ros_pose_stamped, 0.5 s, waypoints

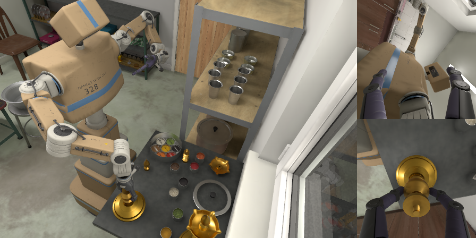R 466 -318 119, 0 0 -100, 98 -19 0, 49, tips 0 -33 146, 0 33 146. L 181 237 407, -7 -97 21, 51 15 85, 126, tips 0 75 146, 0 -74 147. Base. Camera 837 -690 1119, -28 65 -70, 89 45 7
right_pose: {position: {x: 0.4660, y: -0.3180, z: 0.1195}, orientation: {x: -0.772, y: -0.636, z: 0.000, w: 0.000}}
right_gripper: {position: 0.0493}
right_thumb: {thumb_x: 0.0000, thumb_y: -0.0333, thumb_z: 0.1458}
right_index: {index_x: 0.0000, index_y: 0.0327, index_z: 0.1462}
left_pose: {position: {x: 0.1815, y: 0.2366, z: 0.4069}, orientation: {x: 0.611, y: 0.141, z: -0.229, w: 0.744}}
left_gripper: {position: 0.1261}
left_thumb: {thumb_x: 0.0000, thumb_y: 0.0746, thumb_z: 0.1460}
left_index: {index_x: 0.0000, index_y: -0.0741, index_z: 0.1465}
base: {forward: 0.0000, left: 0.0000, turn_left: 0.000}

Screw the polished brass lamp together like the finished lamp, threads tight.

right_pose: {position: {x: 0.4657, y: -0.3183, z: 0.1182}, orientation: {x: -0.802, y: -0.598, z: 0.001, w: 0.000}}
right_gripper: {position: 0.0580}
right_thumb: {thumb_x: 0.0000, thumb_y: -0.0386, thumb_z: 0.1458}
right_index: {index_x: 0.0000, index_y: 0.0375, index_z: 0.1463}
left_pose: {position: {x: 0.1815, y: 0.2363, z: 0.4066}, orientation: {x: 0.613, y: 0.138, z: -0.228, w: 0.744}}
base: {forward: 0.0000, left: 0.0004, turn_left: 0.000}
